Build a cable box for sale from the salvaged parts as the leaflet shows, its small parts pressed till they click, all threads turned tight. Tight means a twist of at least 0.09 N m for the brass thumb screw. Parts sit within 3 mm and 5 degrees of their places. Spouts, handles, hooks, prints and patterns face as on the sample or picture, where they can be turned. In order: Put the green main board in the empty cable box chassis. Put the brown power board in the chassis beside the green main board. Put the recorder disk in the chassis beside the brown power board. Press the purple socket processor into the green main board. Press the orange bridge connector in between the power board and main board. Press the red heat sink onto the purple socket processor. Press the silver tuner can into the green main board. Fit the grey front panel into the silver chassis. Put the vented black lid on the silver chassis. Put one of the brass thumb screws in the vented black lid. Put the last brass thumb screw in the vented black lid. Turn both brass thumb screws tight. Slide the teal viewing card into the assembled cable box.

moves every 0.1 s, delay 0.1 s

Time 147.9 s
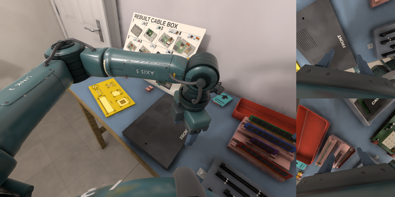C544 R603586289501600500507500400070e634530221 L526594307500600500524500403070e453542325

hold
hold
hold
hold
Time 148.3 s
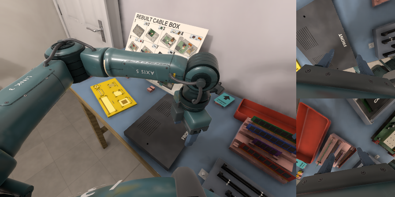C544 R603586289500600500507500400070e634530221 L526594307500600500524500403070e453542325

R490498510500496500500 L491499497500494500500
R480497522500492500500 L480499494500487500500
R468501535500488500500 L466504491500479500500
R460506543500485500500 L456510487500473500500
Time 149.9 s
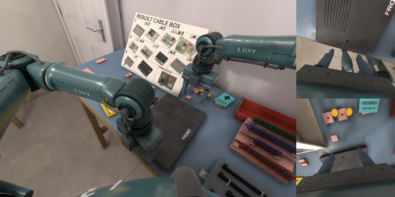C544 R544598353500600499576499436070e585527293 L494601296501600500577500436070e423547321

R499508504501499500500
hold
hold
hold
hold
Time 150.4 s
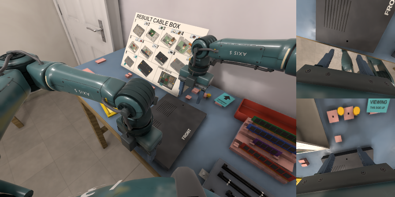C544 R544600354500600500577500436070e584529293 L494601296501600500577500436070e422547321

hold
R500500500
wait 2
R499510502 L500509503500500501500
R498519503500500499500 L499517505
R498520502 L500519503500501501500
R499515500 L500515501
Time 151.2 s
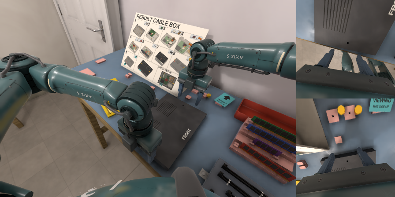C544 R544606355501600500577499436070e582532294 L494606298499600500577501436070e422550321

R498509497 L502508502
R496503496 L504502505
R495499495 L505500506
R496499494 L505499506
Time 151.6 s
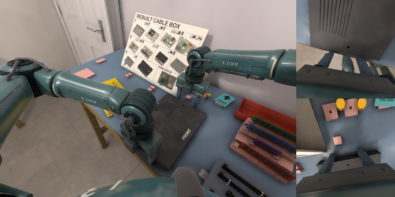C544 R543609354501600500577499436070e582533294 L495609299499600500576501435070e423551321

R494500494
R493500494
L504499506
hold
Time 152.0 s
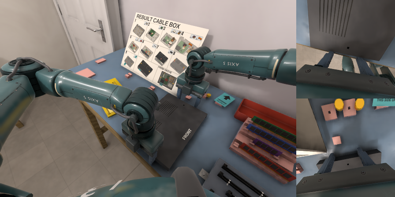C544 R543609354502600501576499435070e582532294 L495609299498600499576501435070e424551321

R493498494 L505497506
R495487494498500501500 L506486508502500498500
R499473493498502501500 L507472511502502498500
R512464489498508502500 L511462518502508498500
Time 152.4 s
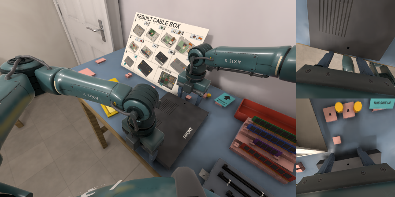C544 R545603354503600501575499434070e584529293 L495604299498600498575500433070e424549321

R527462487498514502500 L515459527502515498500
R536463485498519502500 L521460534502519498500
R540465484498521502500e531478476 L525462538502521498500
R537469484498519503500e527481477 L528465536502519497500
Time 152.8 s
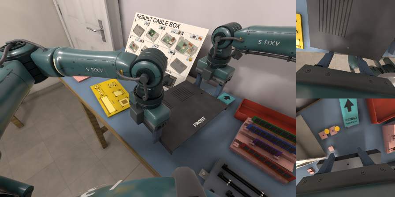C544 R563587350503600501554499416070e597520285 L501588311496600499553501415070e429540323

R532473486499516503500 L530469533501517497500
R525478488499513502500 L528476529501514497500
R517484491499510503500 L525481524501511496500
R506495493499505503500 L519493515501506496500
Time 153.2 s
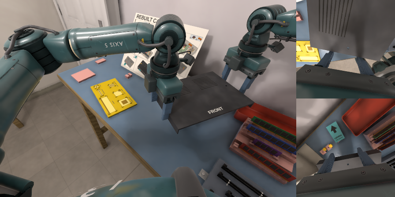C544 R579578346503600500533499406070e605516277 L510579323496600499532501405070e437535324

R496504495500501502500 L513503508501502497500
R491505497500499502500
L508499503
hold
